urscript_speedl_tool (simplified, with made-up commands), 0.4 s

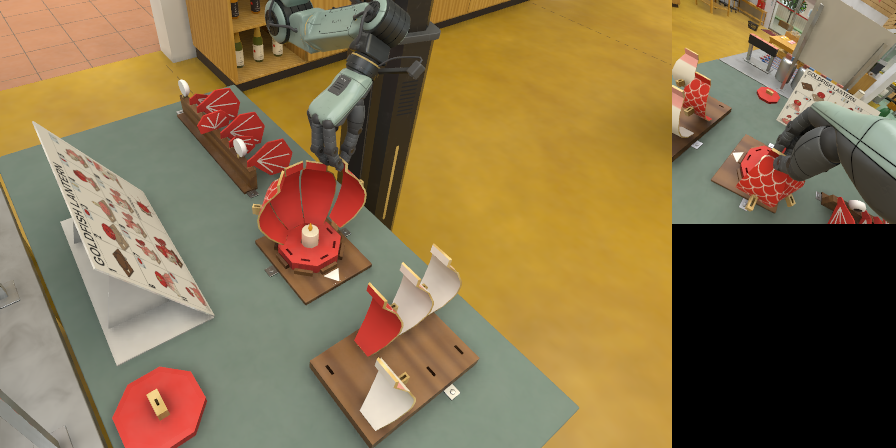R 42 583 718, 7 98 -16, -80 -4 -60, 0, tips 20 47 149, 31 66 149, 8 66 150, -13 52 67. Base. Camera 1584, 4 73 68, 100 -6 0

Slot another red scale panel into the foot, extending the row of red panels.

speedl(in_tool([-0.003, 0.028, 0.008, 0.06, -0.06, -0.06]), a=5)
rq_move(255)
set_thumb([0.000, 0.000, 0.000])
set_index([0.000, 0.000, 0.000])
set_middle([0.000, 0.000, 0.000])
set_ring([0.000, 0.000, 0.000])
set_base([0.000, 0.000, 0.000])
